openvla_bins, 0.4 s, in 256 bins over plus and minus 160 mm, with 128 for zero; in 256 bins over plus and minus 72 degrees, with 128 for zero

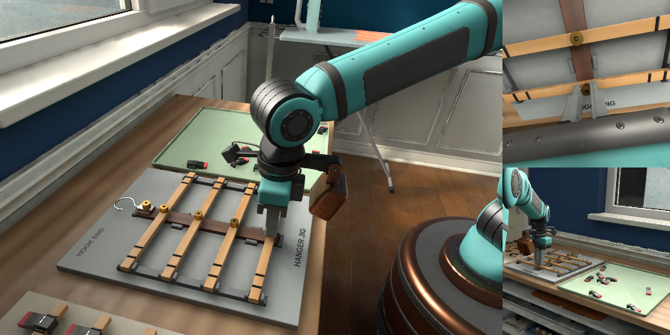R 38 107 600, -5 84 55, 18 -53 83, 14. Base. Camera 467, 4 -84 -55

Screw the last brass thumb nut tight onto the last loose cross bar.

128 128 128 125 199 174 23 128 128 128
